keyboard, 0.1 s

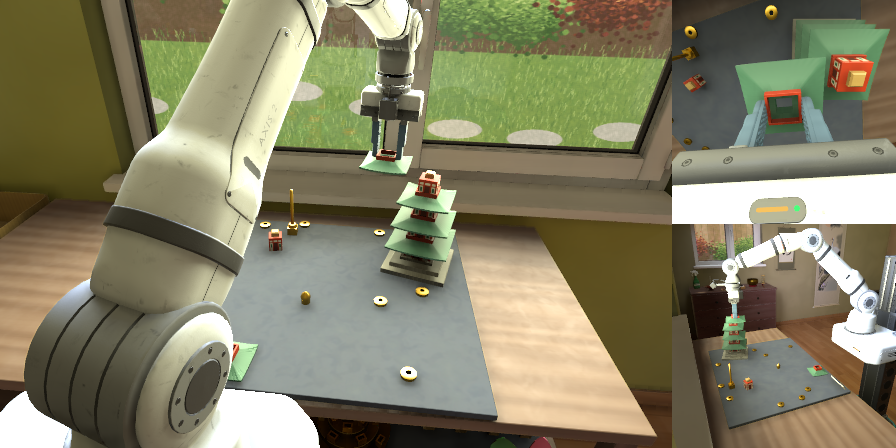R 110 326 831, -1 100 0, 96 0 -29, 37. Base. Camera 600, 1 51 86, 100 -2 0

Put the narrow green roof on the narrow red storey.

> d21 r3 s4 e1 x7
